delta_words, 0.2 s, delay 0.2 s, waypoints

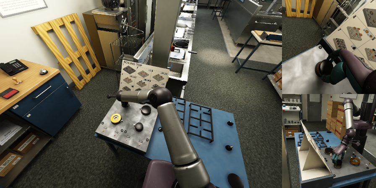R -147 773 596, 0 100 0, 0 0 100, 54, tips 16 10 124, 24 80 125, 6 79 125, -10 43 56, -22 41 51. Base. Camera 885, 0 75 66, 100 0 0

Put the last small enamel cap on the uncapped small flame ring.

R down 5 away 1 tipaway 0 close 14t502531494i499485497m500484495r500499500l500500500 B500500500
